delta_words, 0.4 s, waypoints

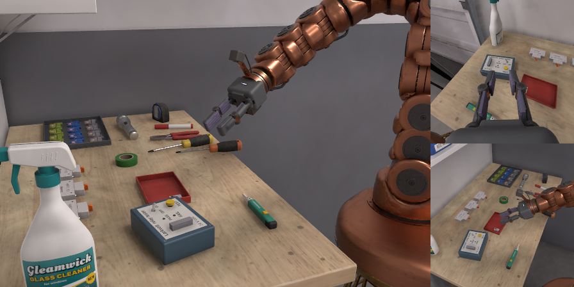R 6 272 833, -61 47 -63, -72 0 69, 28. Camera 472, 0 35 94, 100 -1 0

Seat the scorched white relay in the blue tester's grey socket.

R left 57 down 136 away 53 tipaway 10 cw 26 tipright 16 close 7
